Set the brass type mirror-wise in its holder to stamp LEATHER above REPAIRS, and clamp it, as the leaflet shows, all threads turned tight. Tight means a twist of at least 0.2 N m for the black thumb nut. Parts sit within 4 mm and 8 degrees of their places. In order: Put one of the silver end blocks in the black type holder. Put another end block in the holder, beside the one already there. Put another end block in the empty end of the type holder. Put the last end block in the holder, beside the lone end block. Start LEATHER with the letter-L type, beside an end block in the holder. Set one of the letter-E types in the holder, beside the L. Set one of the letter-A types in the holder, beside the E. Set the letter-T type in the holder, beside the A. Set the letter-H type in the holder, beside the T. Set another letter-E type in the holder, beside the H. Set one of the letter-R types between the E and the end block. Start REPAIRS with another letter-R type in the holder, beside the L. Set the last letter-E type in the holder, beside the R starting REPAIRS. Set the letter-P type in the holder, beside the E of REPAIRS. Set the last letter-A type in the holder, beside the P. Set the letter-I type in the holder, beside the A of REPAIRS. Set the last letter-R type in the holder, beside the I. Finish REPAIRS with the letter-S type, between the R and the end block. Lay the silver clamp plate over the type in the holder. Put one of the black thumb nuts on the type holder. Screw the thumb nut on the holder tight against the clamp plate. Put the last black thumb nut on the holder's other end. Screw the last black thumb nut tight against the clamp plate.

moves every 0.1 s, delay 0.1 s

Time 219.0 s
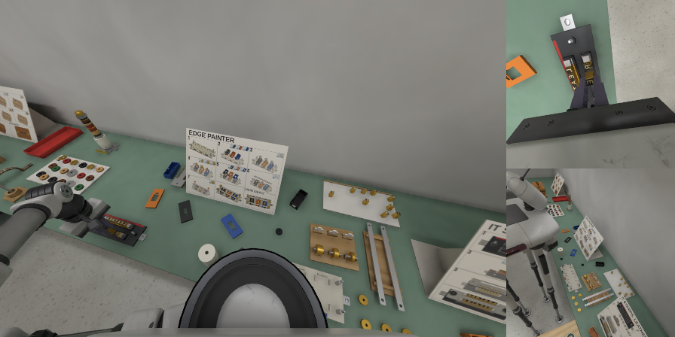C550 R369656306500600500475500403012e414571233 E500549

hold
hold
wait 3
R501507499
R501514499
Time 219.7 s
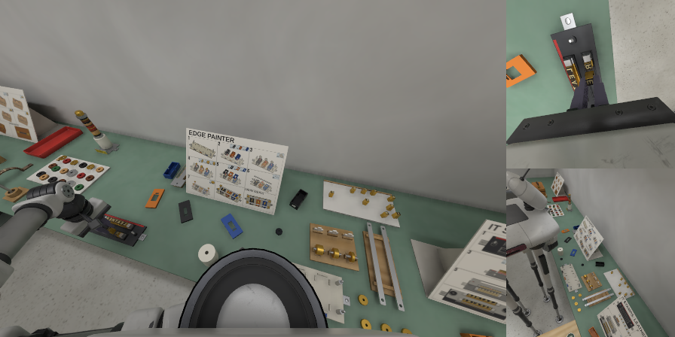C550 R369656306500600500475500403012e414571233 E500549

R501515500
R500511500
R500508500
R500506500
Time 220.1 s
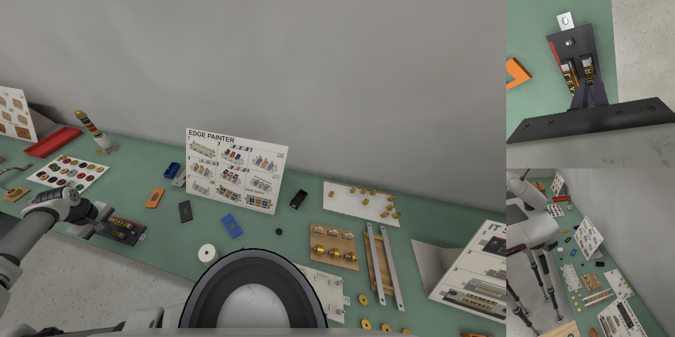C550 R370662306500600500475500403012e414574233 E500549

R500505500
R500505500
R502503500
R503502499
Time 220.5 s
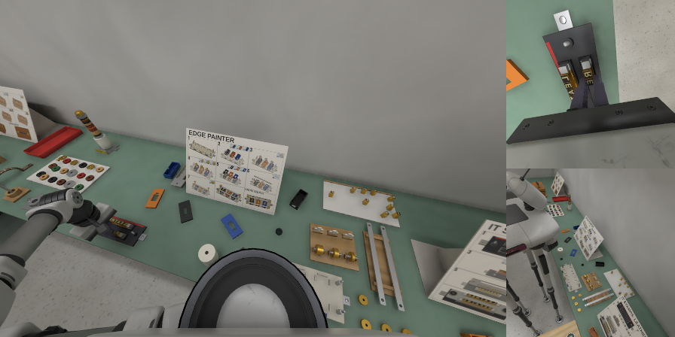C550 R370664306500600500475500403012e414575234 E500549

hold
R502503499
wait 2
R502504499499501499510
R502504499499501499509
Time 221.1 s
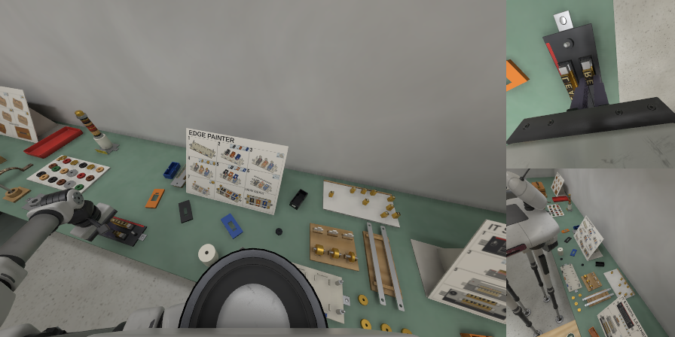C550 R370664306499600500475500403012e414575233 E500549

R502504499500500499500
hold
hold
hold
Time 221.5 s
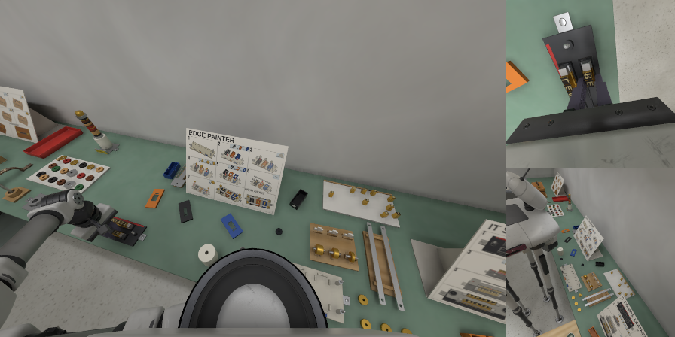C550 R370665306500600500474500403021e414576233 E500549

R500499500
hold
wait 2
R501482500500501500500
R506466500500502500500
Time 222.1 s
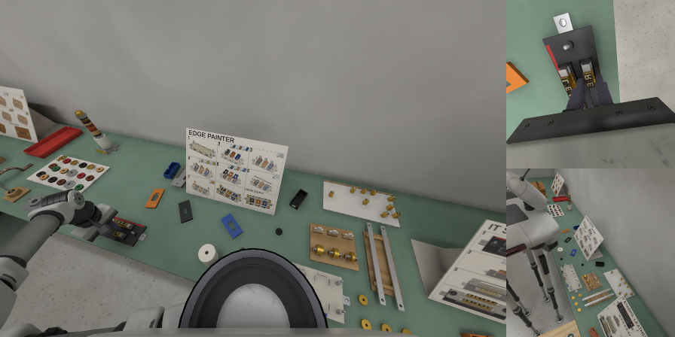C550 R370665306500600500474500403021e414576233 E500549

R526466501500503500500
R547476502500504500500
R559485503500505499500
R563492502500506499500
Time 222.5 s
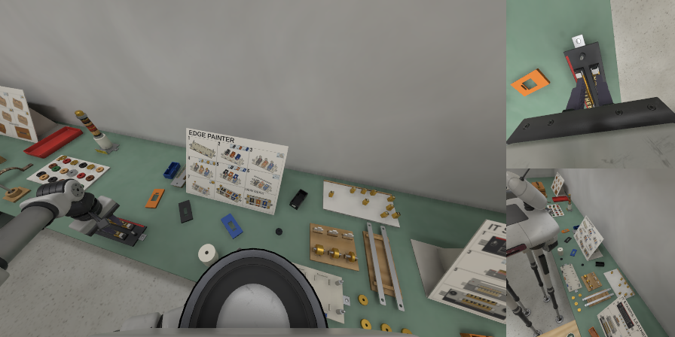C550 R381652307499600500470500405021e416566228 E500549

R565496502499506499500
R565498503500507500500
R565499503500507500500e502492501
R565500503500507499500e500496506
